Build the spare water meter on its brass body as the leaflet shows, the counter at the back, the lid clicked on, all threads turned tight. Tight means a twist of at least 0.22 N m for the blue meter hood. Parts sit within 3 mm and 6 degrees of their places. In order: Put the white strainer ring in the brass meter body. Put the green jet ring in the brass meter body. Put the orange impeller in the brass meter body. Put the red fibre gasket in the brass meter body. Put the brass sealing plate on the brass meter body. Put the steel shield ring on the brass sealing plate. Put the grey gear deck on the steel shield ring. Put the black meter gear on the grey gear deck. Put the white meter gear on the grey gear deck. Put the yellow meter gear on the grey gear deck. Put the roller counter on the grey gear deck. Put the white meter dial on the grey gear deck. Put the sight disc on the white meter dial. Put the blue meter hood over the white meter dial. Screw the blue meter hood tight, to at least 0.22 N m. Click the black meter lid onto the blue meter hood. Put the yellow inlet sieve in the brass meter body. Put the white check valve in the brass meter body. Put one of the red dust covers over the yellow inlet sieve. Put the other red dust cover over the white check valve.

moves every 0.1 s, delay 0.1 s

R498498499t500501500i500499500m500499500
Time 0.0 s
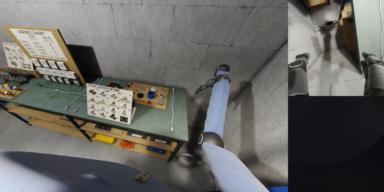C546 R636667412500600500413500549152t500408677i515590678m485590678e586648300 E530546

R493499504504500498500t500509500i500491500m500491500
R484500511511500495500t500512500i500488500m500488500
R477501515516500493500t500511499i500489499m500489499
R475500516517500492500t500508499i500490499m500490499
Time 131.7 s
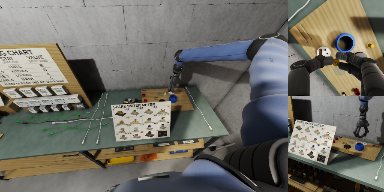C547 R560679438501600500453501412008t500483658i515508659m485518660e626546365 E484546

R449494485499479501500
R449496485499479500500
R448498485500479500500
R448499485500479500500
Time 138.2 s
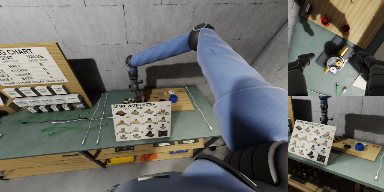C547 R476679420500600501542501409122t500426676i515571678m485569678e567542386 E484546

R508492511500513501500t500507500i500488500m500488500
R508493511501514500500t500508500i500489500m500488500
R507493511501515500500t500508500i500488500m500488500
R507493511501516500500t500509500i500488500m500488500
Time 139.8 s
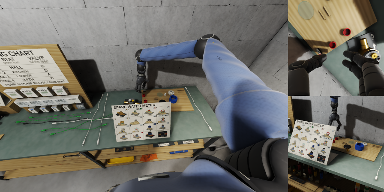C547 R489679443498600504438502422046t500462676i515531678m485531678e576555385 E484546

R506506512500519501500t500501500i500501500m500501500
R506505511500518502500t500502500
R505507511501517501500t500502500i500501500
R505508511501516501500
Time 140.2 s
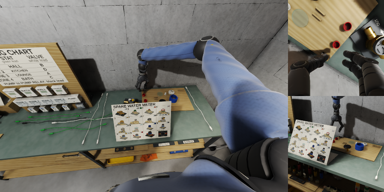C547 R492681449497600505418501442043t500466676i515531678m485531678e577558385 E484546

R505507511501515501500
R506507511501514501500
R506507511500513501500
R505507511500512501500
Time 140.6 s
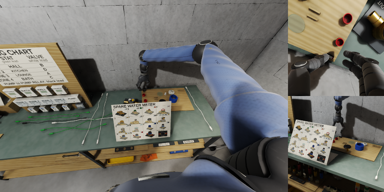C547 R494685454497600506408500462042t500467676i515531678m485531678e576562385 E484546

R505506512501510501500
R505507511501507501500
R505507510501505500500
R503503506501503500500
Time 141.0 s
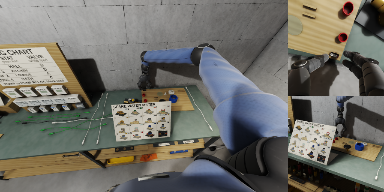C547 R497688460497600507403498474042t500467676i515531678m485531678e575565385 E484546

hold
hold
R500498498500500500500
hold
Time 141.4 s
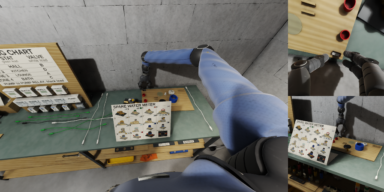C547 R497689461497600507403498476042t500467676i515531678m485531678e575566385 E484546

R499500499
R498508498499500500500e487505503
R498517497497499499500
R498517498
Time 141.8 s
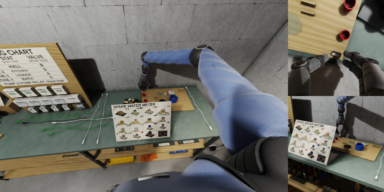C547 R497692461497600506403498476042t500467676i515531678m485531678e572567385 E484546

R499513498
R500507499
R500504499
hold
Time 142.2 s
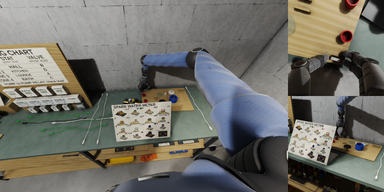C547 R497698460497600504403498475042t500467676i515531678m485531678e570570385 E484546

R499499498
hold
hold
Rt500504500i500496500m500496500
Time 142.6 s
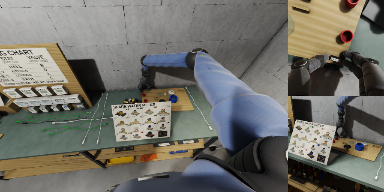C547 R497699460497600504403498475042t500467676i515531678m485531678e570571385 E484546

Rt500512500i500488500m500488500
Ri500488500
Ri500493500m500493500
Rt500500499i500502500m500499499
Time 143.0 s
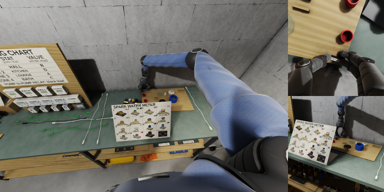C547 R497698461497600504403498475027t500474677i515520678m485526679e570570385 E484546

Rt500503498i500502499m500496498
Rt500505497i500500498m500495497
hold
Rt500508498i500496499m500492498
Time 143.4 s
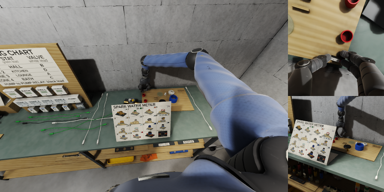C547 R497699460497600504403498475027t500475676i515521676m485527678e570571385 E484546

R500496499t500507499m500491498
R500492499
R499487499
R499483498t500506498i500499500m500489497
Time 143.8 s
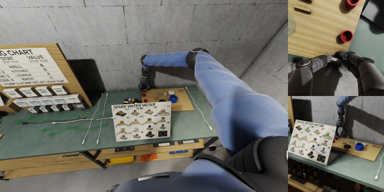C547 R497696460497600504403498475024t500476676i515518676m485527678e571569385 E484546

R499480499
R499481499
R499488498
hold
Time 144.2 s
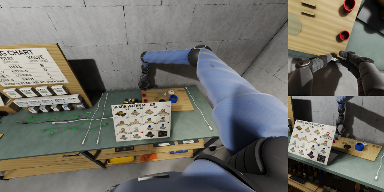C547 R497690460497600505403498475024t500476676i515518676m485527678e572566385 E484546

hold
hold
R494493491500493500500
R488487483500485499500
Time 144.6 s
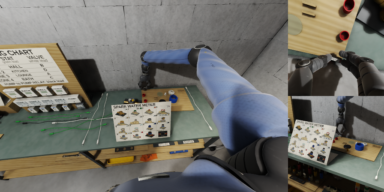C547 R496689459497600504404498472024t500476676i515518676m485527678e573565385 E484546

R485485481500476499500
R485487481500470498500e491484502
R486488482500466498500
R486488482500463498500
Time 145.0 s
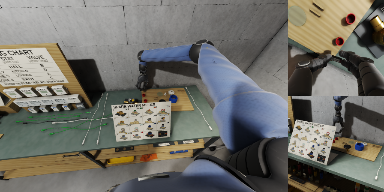C547 R491684453498600504420500440024t500476676i515518676m485527678e572560386 E484546

R488490483500463498500
R489491485499463498500
R489491485499463498500e487484502
R489491485499463499500
